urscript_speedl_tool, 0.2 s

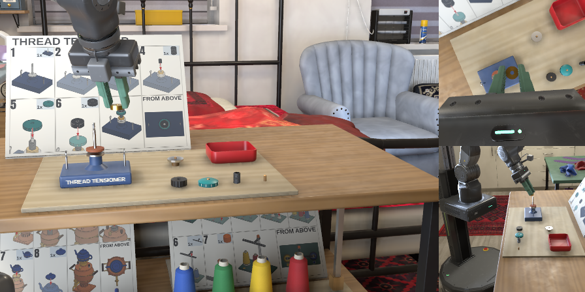R -190 164 996, 7 86 51, 99 1 -15, 22. Camera 328, 0 24 97, 100 0 0

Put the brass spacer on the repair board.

speedl(in_tool([0.015, 0.208, 0.034, -0.12, 0.00, 0.23]), a=5)
rq_move(255)
